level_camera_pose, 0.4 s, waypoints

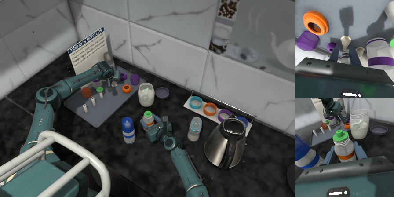R -20 929 650, -51 26 82, 85 0 52, 54. L -214 956 940, 5 87 50, -100 1 8, 30. Base. Camera 998, -2 77 64, 100 2 0
R495732412449526582585500552054 L446739485505587550400501508030 B500500500

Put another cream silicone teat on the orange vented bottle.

R495732412449526582585500552046 L447739485505587550400501508024
